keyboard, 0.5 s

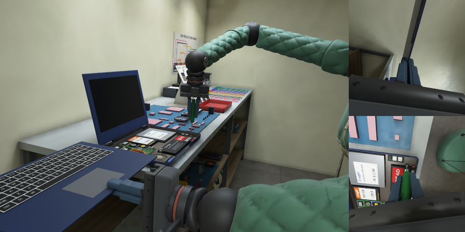R 87 235 1029, 0 100 0, 100 0 -3, 17. L -99 254 456, -93 0 37, 0 -100 0, 3. Base. Camera 343, 1 23 97, 100 -6 0

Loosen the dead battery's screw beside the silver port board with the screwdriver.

R> s1 q58 x17 L> x3
